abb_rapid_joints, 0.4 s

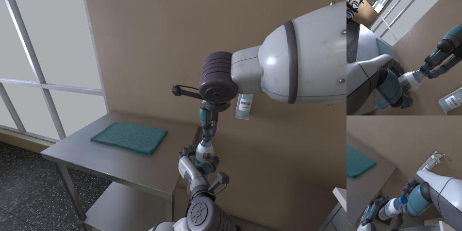R joints 146 24 -111 114 75 -72 93, 672 63 275, 2 -1 -100, 100 0 2, 21, tips 21 35 153, 30 79 154, 5 74 154. L joints 39 13 -39 131 -50 -86 131, 668 70 178, 95 -26 -18, -26 -96 0, 72, tips 21 -11 153, 30 -104 154, 6 -104 154. Torso joints 472. Camera 207 30 564, 85 30 -44, 33 -94 0
T_ROB_R: MoveAbsJ [146.4,23.5,-111.0,113.7,75.0,-71.6,93.3], vmax, fine, tool0;
T_ROB_R: g_MoveTo 21.0;
T_ROB_R: Set_thumb [20.9,35.0,152.6];
T_ROB_R: Set_index [30.4,79.1,154.2];
T_ROB_R: Set_middle [5.1,73.6,154.4];
T_ROB_L: MoveAbsJ [38.6,12.6,-39.3,130.9,-49.5,-85.8,130.8], vmax, fine, tool0;
T_ROB_L: g_MoveTo 72.0;
T_ROB_L: Set_thumb [21.3,-11.5,153.1];
T_ROB_L: Set_index [29.6,-103.7,154.3];
T_ROB_L: Set_middle [5.6,-104.1,154.2];
Set_torso [471.9];

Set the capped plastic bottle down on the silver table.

T_ROB_R: g_MoveTo 5.8;
T_ROB_R: Set_thumb [23.6,57.0,145.8];
T_ROB_R: Set_index [29.6,64.0,149.2];
T_ROB_R: Set_middle [6.3,65.4,150.8];
T_ROB_L: g_MoveTo 61.8;
T_ROB_L: Set_thumb [21.3,-17.4,153.2];
T_ROB_L: Set_index [29.6,-98.7,154.3];
T_ROB_L: Set_middle [5.6,-99.1,154.2];
